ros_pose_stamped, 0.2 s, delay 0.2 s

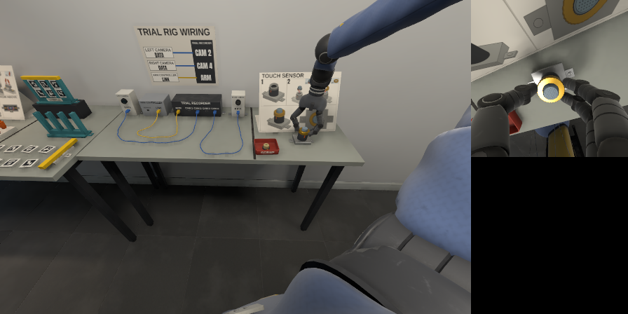R 638 -652 71, 1 1 -100, -77 -64 -1, 43, tips 0 -33 176, 15 33 178, -15 33 177. Base. Camera 130 -43 547, 67 -31 -68, -43 -90 0
pose: {position: {x: 0.6375, y: -0.6519, z: 0.0708}, orientation: {x: -0.906, y: 0.423, z: -0.001, w: 0.005}}
gripper: {position: 0.0428}
thumb: {thumb_x: 0.0000, thumb_y: -0.0326, thumb_z: 0.1758}
index: {index_x: 0.0152, index_y: 0.0329, index_z: 0.1776}
middle: {middle_x: -0.0152, middle_y: 0.0326, middle_z: 0.1774}
base: {forward: 0.0000, left: 0.0000, turn_left: 0.000}

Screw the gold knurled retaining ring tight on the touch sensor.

pose: {position: {x: 0.6377, y: -0.6529, z: 0.0717}, orientation: {x: -0.736, y: 0.677, z: -0.001, w: 0.004}}
gripper: {position: 0.0278}
thumb: {thumb_x: 0.0000, thumb_y: -0.0136, thumb_z: 0.1698}
index: {index_x: 0.0152, index_y: 0.0179, index_z: 0.1736}
middle: {middle_x: -0.0152, middle_y: 0.0176, middle_z: 0.1734}
base: {forward: 0.0001, left: -0.0001, turn_left: 0.000}
